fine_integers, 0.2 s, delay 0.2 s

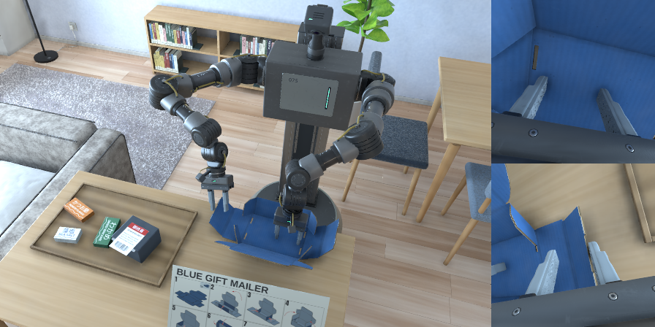R 577 -227 77, 48 21 -85, -6 -96 -28, 43. L 597 36 16, 11 -1 -99, -6 -100 0, 69. Base. Camera 1499 107 1227, -70 -18 -69, -26 96 1
57667,-22722,7676,-27905,1894,-7069,4290,59745,3567,1563,31331,-948,1698,6895,0,0,0

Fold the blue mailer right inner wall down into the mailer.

56996,-26167,4302,-24818,2660,-6429,3997,59708,3498,451,31339,-956,1643,6960,0,-1,4
